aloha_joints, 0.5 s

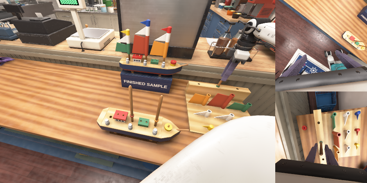R joints 126 85 -128 49 -87 90 -67, 319 -744 156, -1 0 -100, -50 86 0, 32. L joints 151 30 -123 64 134 -116 29, 433 270 517, 0 0 -100, 0 -100 0, 128. Torso joints 363. Base. Head -32 44. Camera 139 -44 546, 61 -38 -69, -53 -85 0
[2.633, 0.530, -2.139, 1.113, 2.341, -2.016, 0.498, 1.00, 2.200, 1.484, -2.237, 0.860, -1.510, 1.579, -1.170, 0.25, 0.363, 0.000, 0.000, 0.000, -0.563, 0.768]

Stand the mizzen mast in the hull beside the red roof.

[2.633, 0.530, -2.139, 1.113, 2.341, -2.016, 0.498, 1.00, 2.096, 1.483, -2.265, 0.859, -1.427, 1.472, -1.176, 0.25, 0.363, 0.000, 0.000, 0.000, -0.560, 0.766]
